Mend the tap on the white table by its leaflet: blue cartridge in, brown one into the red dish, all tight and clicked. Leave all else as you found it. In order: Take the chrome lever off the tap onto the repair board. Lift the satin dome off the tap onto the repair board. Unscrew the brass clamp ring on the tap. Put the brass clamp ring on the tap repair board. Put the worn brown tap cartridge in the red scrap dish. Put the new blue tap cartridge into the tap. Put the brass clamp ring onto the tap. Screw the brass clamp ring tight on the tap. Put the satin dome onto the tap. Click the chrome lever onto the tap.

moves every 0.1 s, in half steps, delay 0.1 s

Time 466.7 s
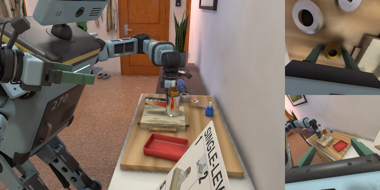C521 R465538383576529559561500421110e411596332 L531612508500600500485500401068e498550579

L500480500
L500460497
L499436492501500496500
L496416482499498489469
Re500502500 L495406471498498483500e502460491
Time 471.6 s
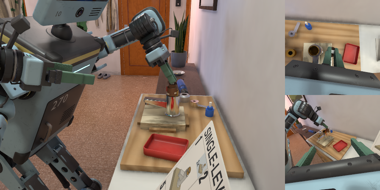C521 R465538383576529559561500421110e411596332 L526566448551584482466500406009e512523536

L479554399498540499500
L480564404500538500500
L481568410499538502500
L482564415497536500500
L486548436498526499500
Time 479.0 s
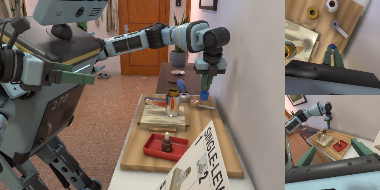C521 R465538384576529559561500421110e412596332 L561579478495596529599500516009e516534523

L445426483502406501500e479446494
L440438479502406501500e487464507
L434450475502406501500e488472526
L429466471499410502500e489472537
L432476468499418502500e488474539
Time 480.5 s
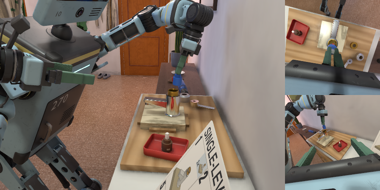C521 R465538383576529559561500421110e412596332 L532562468471596504512500599009e509515532

L483526502
L494524501
L500520500
L502516501
hold
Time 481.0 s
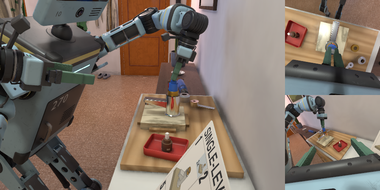C521 R465538383576529559561500421110e412596332 L529568469471595504512500599009e509518535

L500502500
hold
hold
L500510500
L500518500e500500500
L500522500
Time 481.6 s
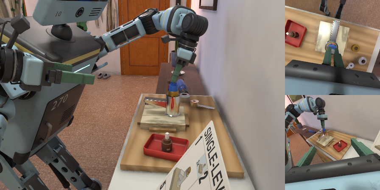C521 R465538383576529559561500421110e412596332 L529570469471596504512500599009e510518536

L500520500
L500514500
hold
hold
L500500500501500498523
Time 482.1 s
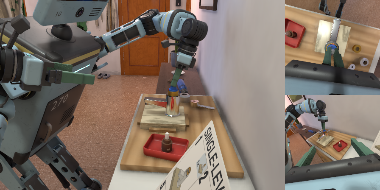C521 R465538384576529559561500421110e412596332 L529574469471595504512500599009e510519536

hold
L500500500500500500500
hold
L500498500
L500488500
L499476502
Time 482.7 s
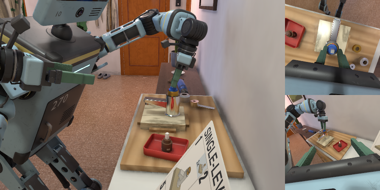C521 R465538384576529559561500421110e412596332 L529574469471596504512500599032e510519536

L500464507498504499500
L501460516500510497539
L502470534499518494500
L502486550498524493500e487492543
L503500562496530492500e486498555
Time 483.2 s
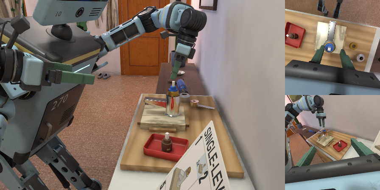C521 R465538383576529559561500421110e412596332 L529566472473596505520500598056e508516538

L502508567496534489500e485506562
L503512568496534489500e484510563
L503512565496534489500
L502522560496536492500
L503536552496536492500
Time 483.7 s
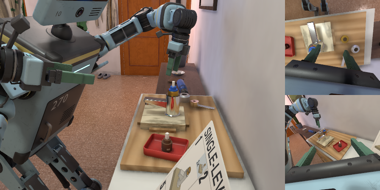C521 R465538383576529559561500421110e412596333 L530567490484598508548501588071e504518555

L503554545494534491500
L504566538492534491500
L502574534492534494500e488540546
L503574532492534494500e486536542
L504570531493532492500e484536541
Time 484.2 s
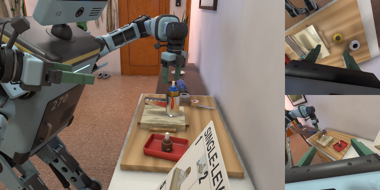C521 R465538384576529559561500421110e412596333 L530582502494600505574501567071e501528569

L501566528493530492500e484538538
L500548520494522495500e487528527
L500530513497514498500
L501514506
L500506503
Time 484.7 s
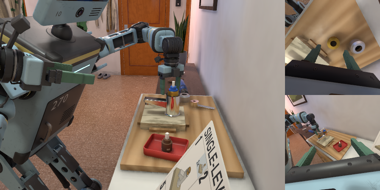C521 R465537384576529559561500421110e412596332 L531597508500600500588500547071e497536577

hold
hold
L499520502
L500540503
L502552504
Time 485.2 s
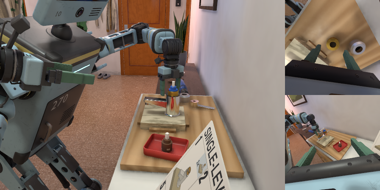C521 R465538383576529559561500421110e412596332 L530599508500600500588500547071e497537577

L500552503498500499500
L499542502
L499528502
L500514500
hold
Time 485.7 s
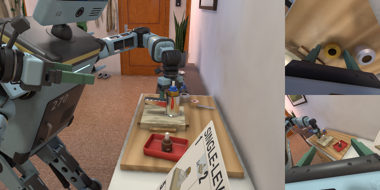C521 R465538384576529559561500421110e412596332 L531611509500600500588500547071e498542578

hold
L500500500500500500460
L500500500500500500460
L500500500500500500460
L500500500500500500460
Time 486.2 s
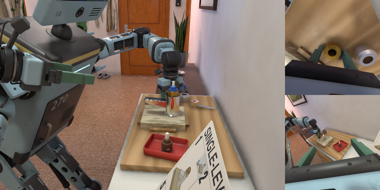C521 R465538383576529559561500421110e412596332 L531611509500600500588500547051e498542578

L500500500500500500490
L500500500500500500490
L500500500500500500490
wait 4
L500486500e498488499
L500472500
L500448493
L500428487
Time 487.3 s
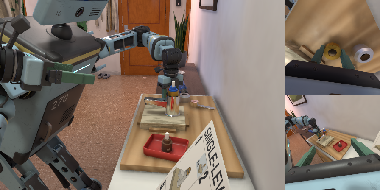C521 R465538384576529559561500421110e412596333 L531607509500600500588500547049e498540578

L499412474
L498406463e510454470
L498404453e513446460
L499404449
L498410443
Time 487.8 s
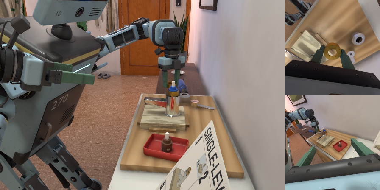C521 R465538384576529559561500421110e412596333 L530583500500600500588500547049e499530572

L496422436
L497442422
L496462409e522462419
L496480406e520470417
L496492416e519484426
